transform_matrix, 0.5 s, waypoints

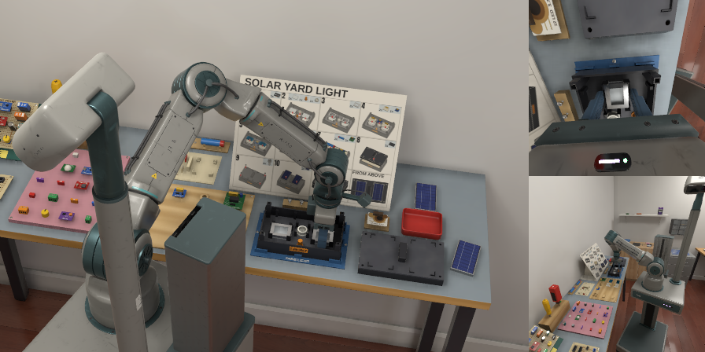R -194 -458 22, 0 0 -100, -32 95 0, 48. Base. Camera -643 791 1453, 32 -65 -69, -88 -47 3
matrix: -0.947 -0.322 0.002 -0.194 -0.322 0.947 0.003 -0.458 -0.003 0.002 -1.000 0.022; gripper: 0.048
base: 0.000 0.000 0.000

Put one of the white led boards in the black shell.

matrix: -0.947 -0.322 0.002 -0.191 -0.322 0.947 0.001 -0.456 -0.003 0.000 -1.000 0.069
